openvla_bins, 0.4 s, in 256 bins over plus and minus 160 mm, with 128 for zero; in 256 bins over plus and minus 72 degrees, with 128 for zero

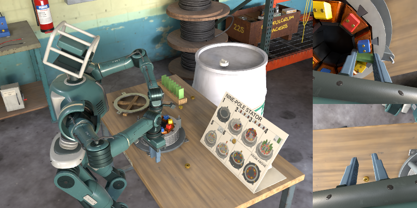R -5 237 1504, 6 85 53, -59 -40 70, 30. L 5 132 1741, 5 85 52, -6 52 -85, 33. Base. Camera 1130, -5 -85 -53

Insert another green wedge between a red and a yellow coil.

128 128 128 128 128 128 69 128 126 127 128 128 128 100 128 128 128
